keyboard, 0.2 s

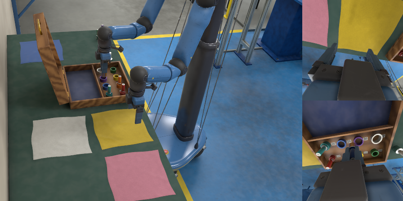R -142 1056 1495, 0 100 0, -34 0 94, 16. L 39 1031 1129, 0 100 0, -35 0 94, 94. Base. Camera 1162, 7 64 77, 99 -11 0

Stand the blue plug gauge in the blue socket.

R> d11 f4 s29 x16
